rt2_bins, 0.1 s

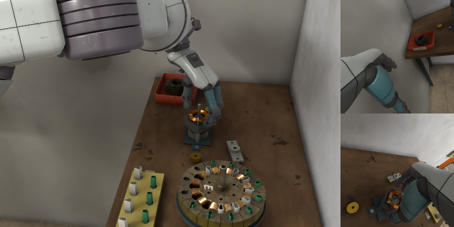R 830 -134 79, -2 -1 -100, 18 -98 0, 73, tips 22 11 154, 30 105 155, 6 104 154. L 643 263 138, 0 0 -100, -100 0 0, 119, tips 21 14 152, 30 -130 154, 6 -130 154. Base. Camera 377 -862 652, 37 74 -56, 89 -45 0

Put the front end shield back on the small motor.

0 128 128 141 128 128 128 100 128 128 128 128 128 128 128 128 128 128 128 128 128 128 128 0 128 128 128 128 128 128 128 128 128 128 128 128
